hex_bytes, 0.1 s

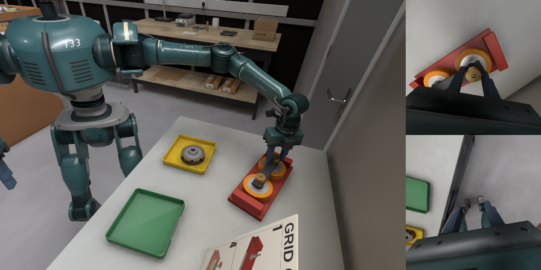R -436 377 283, -1 100 0, -97 -1 -25, 51. L 274 494 519, 0 100 1, 99 0 13, 38. Base. Camera 583, 3 61 79, 100 -4 0

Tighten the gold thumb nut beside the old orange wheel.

8008008008008008008A6800800800800800800FF3800800800
